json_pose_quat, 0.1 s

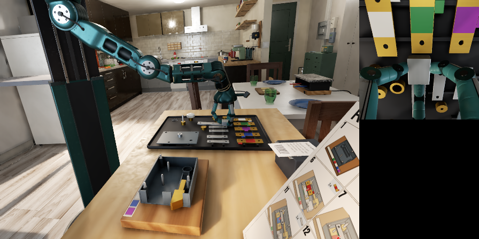R 382 503 827, 1 0 -100, 26 -96 0, 33, tips 0 -27 152, 23 13 151, -18 10 149. Base. Camera 1003 -149 1154, -79 52 -33, 57 82 -7
{"arm": {"position": [0.382, 0.503, 0.827], "rotation": [0.000, 0.991, 0.134, 0.004], "gripper": 0.033, "thumb": [0.000, -0.027, 0.152], "index": [0.023, 0.013, 0.151], "middle": [-0.018, 0.010, 0.149]}, "base": [0.000, 0.000, 0.000]}

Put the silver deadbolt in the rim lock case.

{"arm": {"position": [0.382, 0.503, 0.842], "gripper": 0.018, "thumb": [0.000, -0.003, 0.141], "index": [-0.006, -0.005, 0.133], "middle": [0.000, -0.001, 0.139]}}
